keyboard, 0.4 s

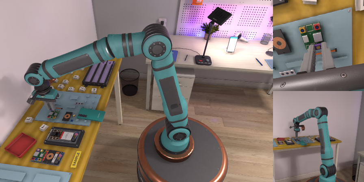R -452 763 703, -1 100 2, -99 -1 12, 14. Camera 809, 0 67 74, 100 0 0

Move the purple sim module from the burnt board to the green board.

> a1 f3 w1 x2
